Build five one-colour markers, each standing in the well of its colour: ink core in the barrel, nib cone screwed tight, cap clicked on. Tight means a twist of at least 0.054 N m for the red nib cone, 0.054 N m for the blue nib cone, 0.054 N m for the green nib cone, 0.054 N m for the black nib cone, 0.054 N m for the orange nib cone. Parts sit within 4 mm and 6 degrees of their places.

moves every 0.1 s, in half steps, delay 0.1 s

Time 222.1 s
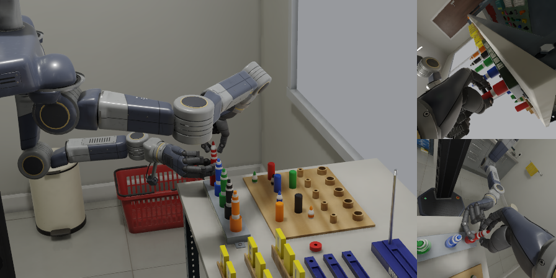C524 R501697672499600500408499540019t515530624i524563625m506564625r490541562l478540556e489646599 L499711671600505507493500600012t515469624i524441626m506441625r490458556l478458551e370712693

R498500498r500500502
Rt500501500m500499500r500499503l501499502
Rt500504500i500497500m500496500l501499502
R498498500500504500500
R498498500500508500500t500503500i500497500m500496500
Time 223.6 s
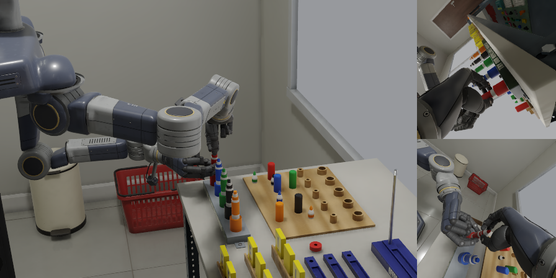C524 R501697670500600500498500600009t515536623i524559624m506560625r490540561l479539555e483641572 L499711670600505507493500600012t515468624i524441626m506441626r490458556l478458551e371712692

R496498500500562498500i499495499l500500498e496430498 Lt502484495m499510495
R494498500500562500500r500501497l500501498e500452508
R494500500500562502500i499494498e504490512
R496500502500564502500t500506498i499496498l500501499
R498498502500566500500t500504499i499497499m500496499r500501499l500501499
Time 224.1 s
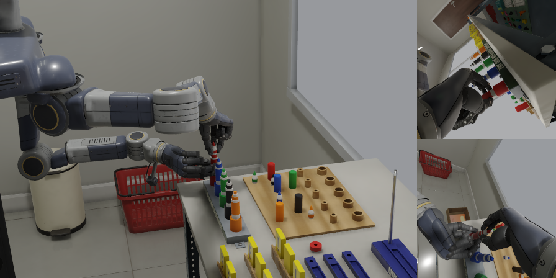C524 R500698670500600500555500584008t515537623i523559625m506560625r490541557l479540552e482629571 L499711670600505507493500600012t515468624i524441626m506441625r490458556l478458551e371713692

R498498502500576498500
R496498504500588500500r499501499l500501499e526508571
R496498504500596500500t500506498r499502499
R496500504498606500500i500497499e521510615
R498500504498614500500t500507498m500496498
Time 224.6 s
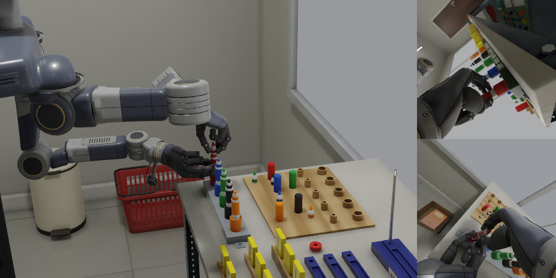C524 R500697671500600501598500518009t515536624i523559625m506560625r490543556l478542551e488631587 L499711670600505507493500600012t514468624i524441626m506441625r490458556l478458551e371712692

R498498504498614500500t500508497i499496499m500495498e503518616
R498500500498614500500t500510497m500494498e491476608
R500500496498614498500e479438603
R500498498500588498500e478446573
R500496500500542500500
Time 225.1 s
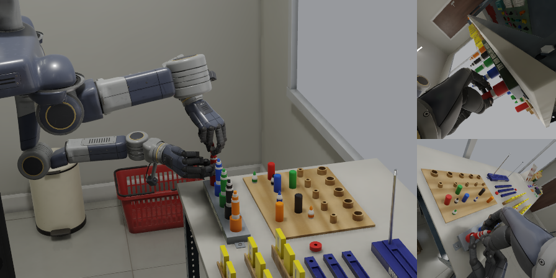C524 R500697672501600500563499422008t514536624i523558625m506559625r490543556l478542551e487627618 L499711670600505507493500600012t515469624i524441626m505441625r490458556l478458551e370712693

R500498498500510500500t500512496i500495498m500493497
hold
hold
R498498500500494500500t500506499i499498500m500497499
R498500500500486500500t501500500i499501500m499500500
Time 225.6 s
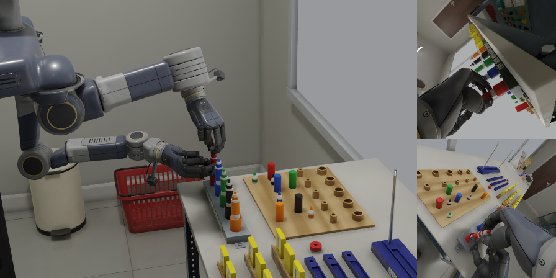C524 R500697672500600500555500417007t514536624i524557624m506559625r490543556l478542551e486624622 L499711670600505507493500600012t515469624i524441626m505441625r490458556l478458551e370712693

R498500498500472500500t500499500i500502500m500502500
R496498498500456500500t500498500i500503500m500503500e501480476
R496498500500430500500t500497499i500504500m500504500
R496498500500404500500m500503500e504470434
R496498498500394500500i500501500e501466414 Li498512495m500509496
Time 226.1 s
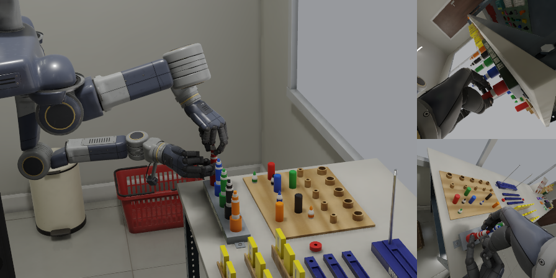C524 R500697672500600500587500450015t514532624i523561625m506563625r490543556l478542551e487620615 L499711671600505507493500600012t515469624i524441626m505441625r490458556l478458551e370712693

R496500496500394500500t500499500i500501500r500498502l500499502e495470406
R498500496500396500500t500499501i500501501r500499504l500499503
R498498498500398500500t500499501i500502501r500497504l501498506e491510388
R498496500502406500500r501497504e489526394
R498498500502418502500r500498503l501499504e487536412
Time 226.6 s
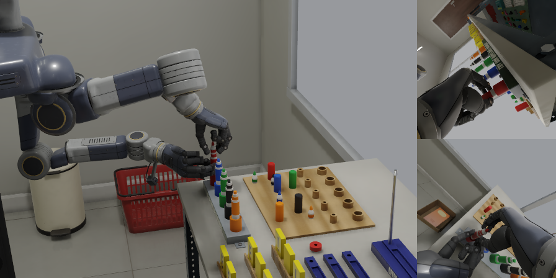C524 R500698671500600499589500546019t514530624i523564626m506564625r490540560l478540555e485615589 L499711671600505507493500600012t515469624i524441625m506441625r490458556l478458551e371712693

R500498500500424502500r500500502
R502498500500432500500e489522454
R502498500502438498500i500499499r500501501e493540460
R500500500502440500500r500501501
R500498500500440500500
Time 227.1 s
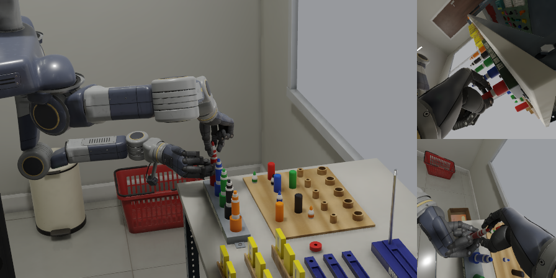C524 R500698670500600500541500591019t514530624i523564625m506564625r490540563l479539558e482623572 L499711670600505507493500600012t515469624i524441625m506441625r490458556l478458551e371712692

R500498502500436498500i500499500e504584490
R498498502500432500500e506602506
R498500500500424500500e507606528
R500500502498408498500e514586560
R500502502498396498500
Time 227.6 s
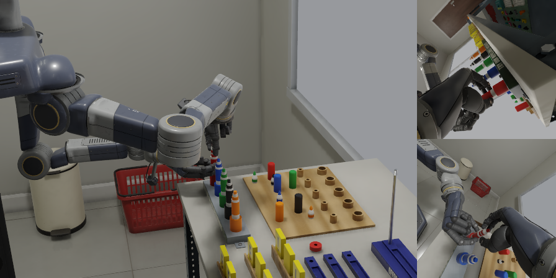C524 R501697670500600500475500597019t514530624i524564625m506564625r490540564l479539558e483646572 L499711670600505507493500600012t515469624i524441625m506441625r490458556l478458551e371712693

R496500504498392500500e527500599
R494498504500408500500
R496496502500452498500
R498498500500486498500t501499500r500500501l500500501
Ri500501500r500500502
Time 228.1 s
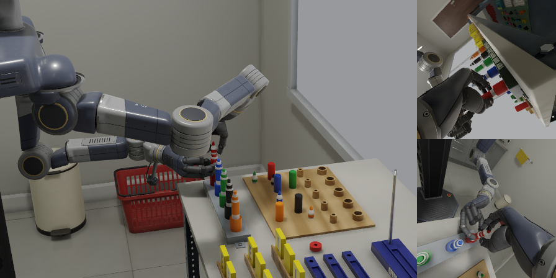C524 R501697671500600500417500556019t514530624i523563625m506564625r490540564l479539558e488650593 L499711671600505507493500600012t515469624i524441625m506441625r490458556l478458551e370712693

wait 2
Rr500500501
hold
R498500500
Rl500500501
hold
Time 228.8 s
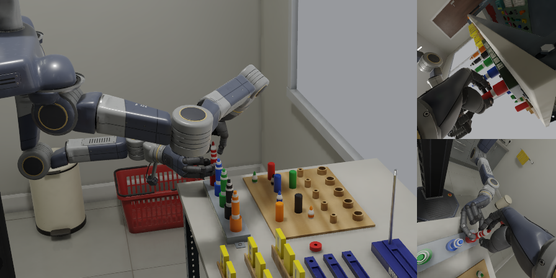C524 R501698671500600500417500555020t515529624i523564625m506564625r490540566l478539559e488650593 L499711671600505507493500600012t515469624i524441625m506441625r490458556l478458551e370712693

hold
R498498502500502500500t500505500i500496500m501495500
R498498502498506500500
R498498500500510500500t500505500i500496500m500495500
R498498500500514500500t500504500i500496500m500500499
R496498500500522500500t500503500i500496500e497498480
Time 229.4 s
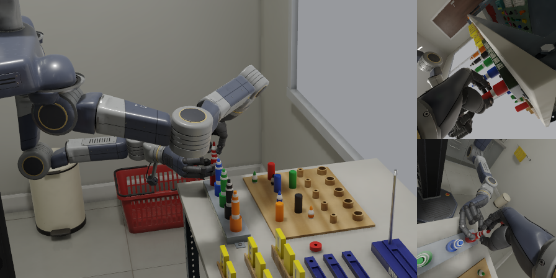C524 R501698671500600500420500560011t515534624i524560625m506560626r490540566l478539560e488650593 L499711670600505507493500600012t515469624i524441625m506441625r490458556l478458551e371712693

R498498498500536500500t500505498i500498499m500496498r500500499l501500499
R498500496500566498500t501510496i499497498m499492497r500500497l501500497
R498500496500594498500t502513495i499495498m499490497e475504415
R496498498500596500500t502514495i498493498r500500497l501500497
R494498500502588500500t502515494i498491497m500490496r500500497l501500498e482474444
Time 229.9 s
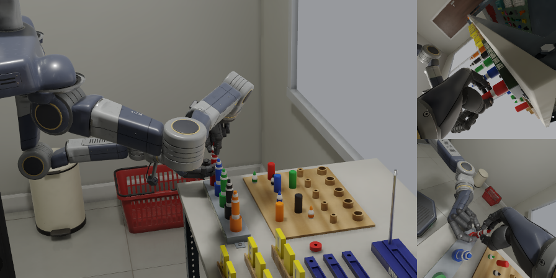C524 R501698671500600499468501595007t515537623i524560625m506559625r490540563l479539557e484651578 L499711670600505507493500600012t515469624i524441625m506441625r490458556l478458551e371712692

R494498500502584498500t502517494r500500497l500500498
R494498500500578500500r500500497l500500498
R496498502500574500500r500500497l500500498e500478494
R496498502500574500500i498491496l500501498
R494498502500574500500
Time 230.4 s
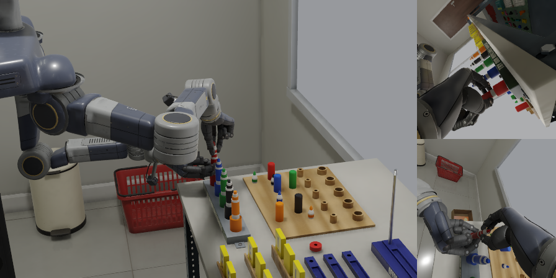C524 R500698671500600500542500591007t516537624i524559625m506559625r490540559l479540554e481643569 L499711670600505507493500600012t515469624i524441625m506441625r490458556l478458551e371712692

R496498502500576500500r500501498l500501498
R496500504500584500500e524502559
R496500504500594500500
R496498504500604500500r499501499l500501499e527508601
R498498506500608500500
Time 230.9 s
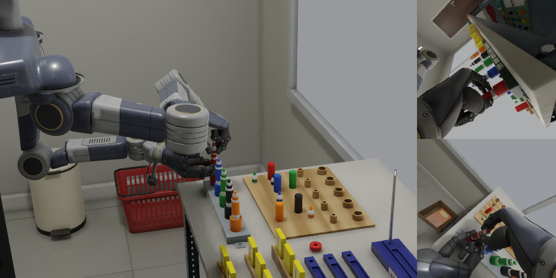C524 R500698671500600500595500532007t516537624i523559624m506559625r491541557l478541551e486643582 L499711670600505507493500600012t515469624i524441625m506441625r490458556l478458551e371712693

R498500506498610500500e512506620
R496500504498610500500t501517493r500502500e505462614
R496500502498610500500e497428606 Le502500498
R500498502500610500500e487420592
R500496502500590500500e482438573
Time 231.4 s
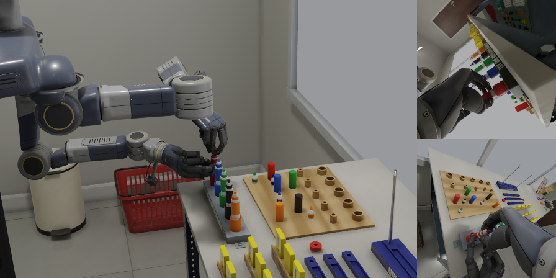C524 R500698672500600500575499434007t515537624i523559624m506558625r490543556l478542551e489637612 L499711670600505507493500600012t515469624i524441625m506441625r490458556l478458551e371712692

R500496500500546500500
hold
Rt501512496i499494498m500493497r500500499
Rt501511496
R498498500500498500500t500506498i500497499m500496499
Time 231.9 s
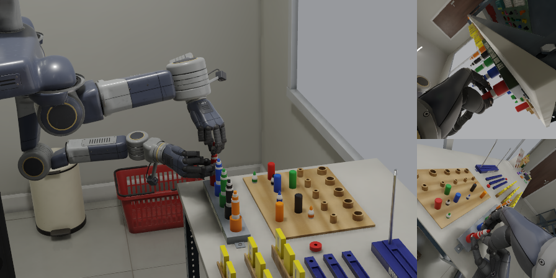C524 R500698672500600500552499414007t515537624i523559624m506558625r490543556l478542551e487629621 L499711670600505507493500600012t515469624i524441625m506441625r490458556l478458551e371713692

R498500500500492500500t500501500i499500500m500499500r500500501e500488496
R498500500500482500500t500499500i500502500m500501500e498470494
R498498500500468500500t500499500i500503500m500503500e498466490
R496498500500446500500t500498499i500504500m500504500
R496498500500420500500i500502500e505472450
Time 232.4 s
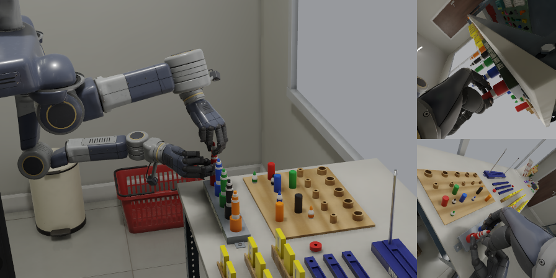C524 R500698672500600500568500427013t515533624i523561624m507561625r490543557l478542551e487624620 L499711670600505507493500600012t515469624i524441625m506441625r490458556l478458551e371712692

R496500498500402500500i500499500
R496498498500396500500
R496498498500396500500
R496498498502394500500e489486396
R498498498502400500500t500499501i500501501m500501500r500499502l500499501
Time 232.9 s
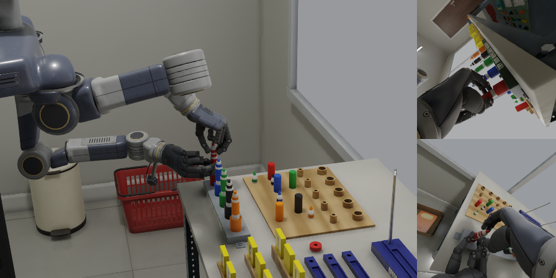C524 R500698671500600499599500512015t515532623i523561624m507563625r490543557l478542551e487618600 L499711671600505507493500600012t515469624i524441625m506442625r490458556l478458551e371712692

R498498498500414500500i500501500
R498498500500422502500l500500501e486516428
R500498500502430502500l500500501e488532436 Lt500483495i498511496m500508497
R502498500502438500500i500499500
R500498500500440500500
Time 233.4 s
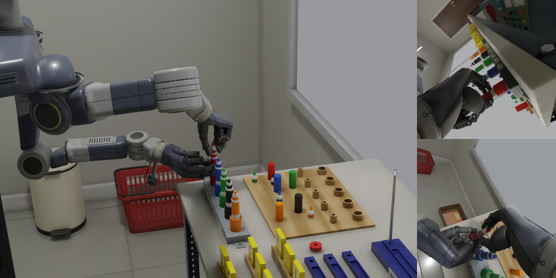C524 R500698671500600499562501579017t515531624i524563625m507564625r490542559l478541552e483620577 L499711670600505507493500600012t515469624i523441625m506441625r490458556l478458551e371712692

R500498500500442500500
R500498502500442500500e501562478
R500500500500440500500
R500500500500438500500
R498498500500430498500
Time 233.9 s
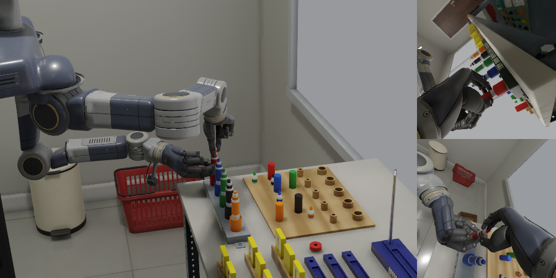C524 R501698671500600499510501599017t515531624i524562625m507564625r490542559l478541552e482631571 L499711670600505507493500600012t514469624i523441625m506441626r490458556l478458551e371712692

R496498502500418498500e515556540
R498500502500410500500
R500500502500402500500e524524583
R498500504500396498500
R496498504500394498500r500500501l501500501e521492615
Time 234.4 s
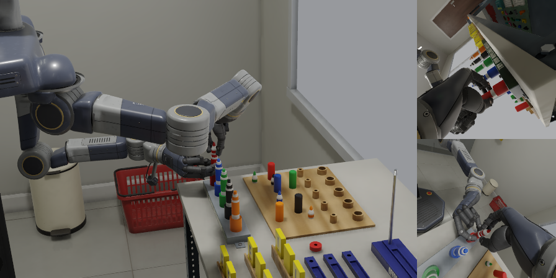C524 R501698671500600500433500574017t515531624i524562625m507564625r490542559l478541552e487645583 L499711670600505507493500600012t514469624i523441625m506441626r490458556l478458551e370712692

R494498504498406500500t500499500i500501500r500498503l501498503
R496496502498448498500i500502500r500499505l500499503
R498498500498484498500t500498500r500499505
Rt500499500m500501500l500500502
R498500498r500500502
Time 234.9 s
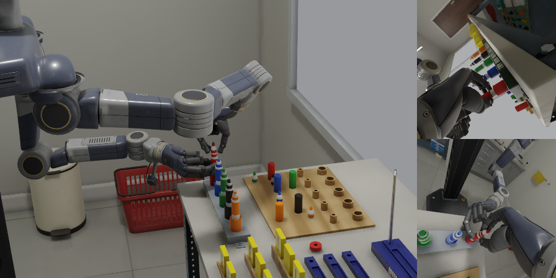C524 R501698672500600500404500529019t515530624i524564625m507564625r490540564l478540556e489644602 L499711671600505507493500600012t514469624i523441625m506441626r490458556l478458551e370712693

Rt500505500i500497500m500495500r500500502l501499504 Lt502483495m499509496
R500500500500504500500
R500500498500506500500i500497500m500495500
R500498498500510498500t500504500i500497501m500499500
R498498498500516498500t500501500i500497500
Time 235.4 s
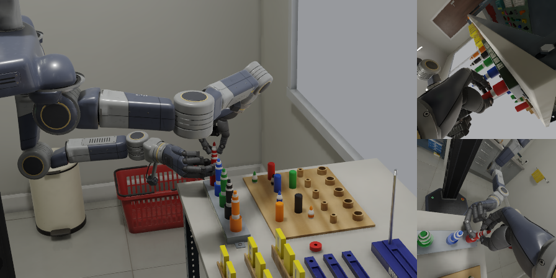C524 R501698671500600500405500532012t515534624i524561625m507560626r490540566l479539560e489644602 L499711671600505507493500600012t515469624i523441625m506441626r490458556l478458551e370712692

R498498498500524500500m500498499e499500476
R498500498500540500500t501508497i499497498m499493497r500500498l500501499
R498500498500564500500t502515495i499494498m499491496r500500497l501500497e492504432
R498498498500584500500t502520492i498492497m499488495r500500497l501500497
R498498496500594498500r500500497l501500497e479496411
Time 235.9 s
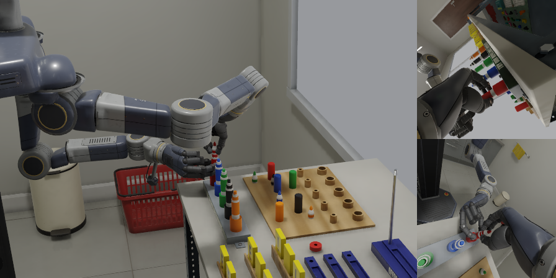C524 R501698671500600499426501568007t515537624i524558625m506560625r490540564l479539558e488644591 L499711671600505507493500600012t515469624i523441625m506441626r490458556l478458551e371712692

R496498498502594498500r500500497l501500497e478478419
R496498500502592500500t501517494i499492497m500487494r500500497
R496496500502588500500r500500497l500500498e483446454
R498496500502574498500m499487494r500500497l500500498e487420476
R498498500500562498500
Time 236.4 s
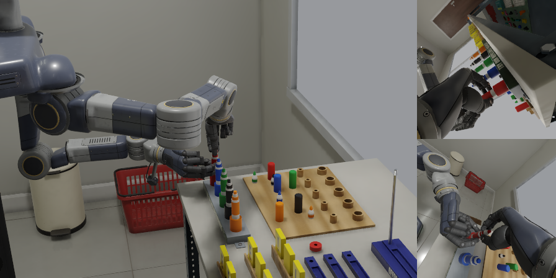C524 R501698671500600500503500600007t514537624i524557624m507561626r491540560l479539554e483637571 L499711670600505507493500600013t515469624i523441625m506441626r490458556l478458551e371712692

R496498500500558500500t504518493i498494498r500501498l500501498
R496498502500556500500e498452516
R496498502500556500500e504496512
R496498500500558500500t505512495i499496498m500489495r499501499l500501499e510538508
R498498500500568500500t505513495i499497499m500488495e516566516
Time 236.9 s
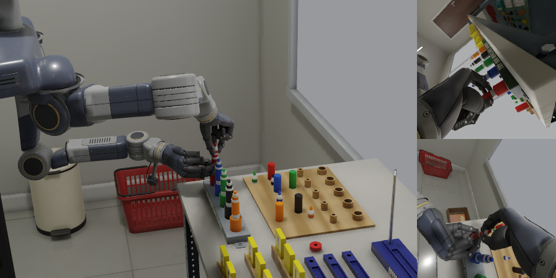C524 R500698671500600500554500584006t513538623i523556624m506561626r491541557l479540552e482622573 L499711670600505506494500600013t514469624i523441625m506441626r490458556l478458551e371712692

R500498502500582500500t505515494i499496498m500487494r499501499
R498498504500592498500t505518493m499486493r500501499l500501500
R498498504498594498500t505515495i499497499m499487494
R498498504498594500500t504512496i500499500m499488495r500501499e521510597
R498498500498596500500t503511496i500502501e513496600
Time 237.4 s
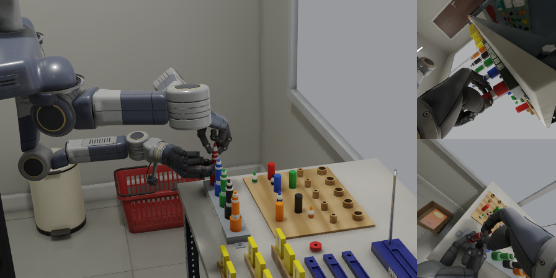C524 R500698672500600500598500519005t515538623i523554623m507562626r490542556l478542551e488633587 L499711670600505506494500600013t514469624i523442625m506441626r490458556l478458551e371713692

R498500498498596498500t501511496
R498500500498594500500e497492594
R498500500498592500500t499505498m499491496e489458590
R500498498498592500500t499507498i500499500m499490496e480440585
R498498498500572500500t498506498m499491496e482454559
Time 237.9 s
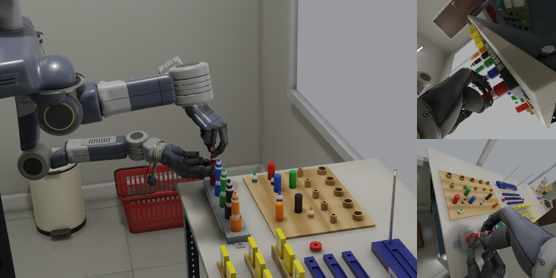C524 R501698672500600500576500435007t517536624i523556624m507560626r490543556l478542551e489630613 L499711670600505506494500600013t514469624i523442625m506441625r490458556l478458551e370712693

R498498500500534500500t499510497
R498498498500508500500t501513496i500498499m499491496
Rt502515495m499490496
hold
R498498500500498500500t500507498i500499500m499495498 Lt501491497i499505498m500505498
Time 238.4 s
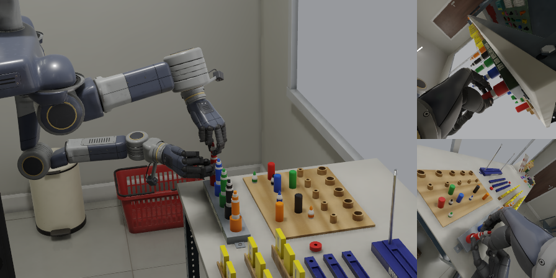C524 R501698672500600500558500418007t515536624i523555624m507560626r490543556l478542551e486624621 L499711670600505506494500600013t514469624i523442625m506441625r490458556l478458551e370712693

R498498500500496500500t499500500i499500500m500500499 L498500504500500500500t501500500i500500501m500501500
R498496500500488500500t499498500i500502500m500502500 L498500504500502500500t500502500i500499500m500499500
R498494500500476500500t500497500i500503500m500503500e500484488 Lt500503500i500498500m500498500
R498488498500458500500t500497500i500504500m500504500 L498498502500502500500t500504500i500497499m500497499
R498480498500442500500t500492500i500508501m500507500r500499502l500499501 Lt500507500i500492499m500491499r500501502l500501501
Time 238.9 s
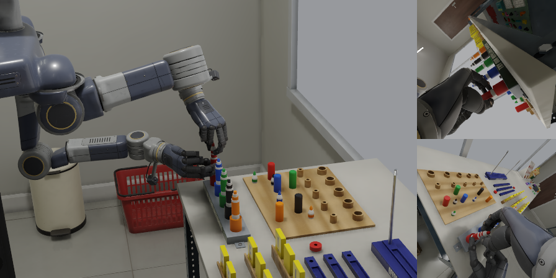C524 R501697672500600500569500428013t515532624i523558624m507563626r490543556l478542551e486622620 L499711671600505505495500600018t514471624i524438626m506438626r490458556l478458551e371712692

R498474500500430500500t500490500i500512501m500509500r500497503l500500503e498460448 L482498499i500490499m500489499r500503503l500500503
R498468500502422500500i500511501r500498506l500499503e496458434 L458496495i500493500m500493500r500501506l500501503
R502466496500432500500t500495500r500499504l501498506e494466432 L444496486500498500500t501501500m500498500r500501504l501502506
R514468490500456498500e492474442 L441496476500496500500r500500503
R535484481500460500500r500500502l500500503e500504428 L457496461r500500502l500500503
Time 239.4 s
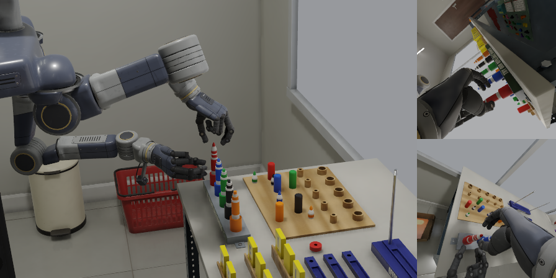C524 R502689671500600499599500483035t515522624i523571625m507572626r490540561l478540556e485612604 L490711669600506506494500600034t515478624i524429625m506428625r490460562l478460556e364712701

R561508468500444500500r500500502l500500502e501534396 L484498444r500500502l500500502
R577532456502432500500r500500502e493544384 L510500438r500500502
R581546450502428502500r500500502e483542392 L522500445r500500502
R575548454500432500500r500500502e482540417 L519500465r500500502
R561542464500442498500r500500502e486538444 L508500488
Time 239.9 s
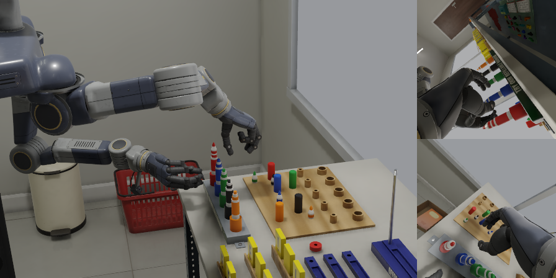C524 R520696661499600500592501540036t515521624i523572625m507572626r490540564l478539559e483619578 L489711655600506507493500600034t515478624i524429625m506429625r490460565l478461559e363712703

R553538472500448500500
R549538475500452500500 L496498504500498500500
R549538473500454498500
R549538471500456498500
R543538475500458498500e498596498
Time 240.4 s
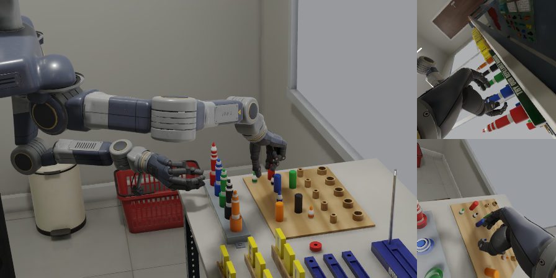C524 R535707652500600500563501577036t515521624i523572625m507572626r490540566l478539559e481632568 L490711655600506507493500600034t515478624i524429625m506429625r490460566l478461559e365712701

R537540477500460498500
R528536483500468498500
R512518494500484498500
R502504498
R498498500500498500500
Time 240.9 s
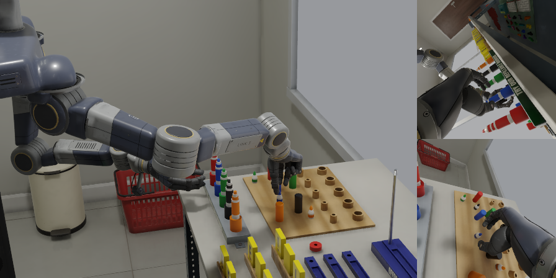C524 R544715648500600500541500591036t515521624i523572625m507572626r490540566l478539559e480651569 L490711655600506507493500600034t515478624i524429625m506429625r490460566l478461559e365712701

R496498500
hold
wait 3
R496496502
hold
hold
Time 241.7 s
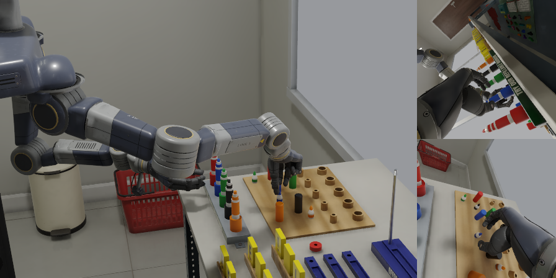C524 R543715648500600500541500591036t515521624i523572625m507572626r490540566l478539559e480651569 L490711655600506507493500600034t515478624i524429625m506429625r490460566l478461559e365712701

R496510500498500498500t500503500i501498500m500497500 L514500502
R496524502t500511500i501490500m500488500 L530500503500500498500
R496532502t500512500i500488500m500487500 L536500503
R498532500500500500500t500511500i500489500m500489500 L536500503
R498526500t500503500 L534500503
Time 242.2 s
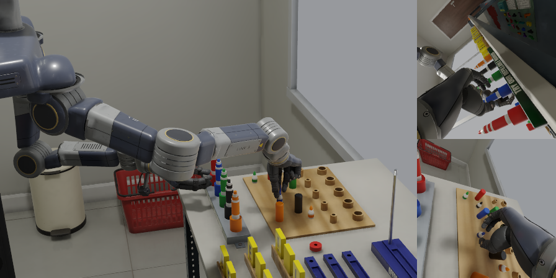C524 R543720648501600500541500591018t515530624i524563626m507563626r490540566l478539559e480653570 L496711655600505507493500600034t515478624i524429625m506429625r490460566l478461559e369712695

R498516502t500504500i500497500 L528500503
R496508502t501504499i499498499m499498499 L514500504
Rt502510496i499496498m499496497r500500498l501500498
Rt502514495i498493498m499493497r500500497
Ri499493497r500500497l501500497
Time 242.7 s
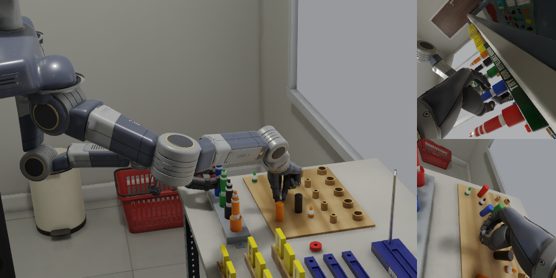C524 R543724648500600500540500591008t515534624i524558625m506557625r490540566l479539559e480656571 L502711655600505507493500600034t515478624i524429625m506429625r490460566l478461559e374712689

Ri498492497r500500497
Rt501513496r500500497l500500498
R496494500t501515494i498492497m500494496r500500497l500500498 Lt500496500i500503500m500503500
R490476502500496500500t501517494i498491497m500493496r500500497l500501498 Lt500495500i500504500m500504500
R480454505500488500500r500501497l500501498e502476492 Lt500495500i500504500m501504500
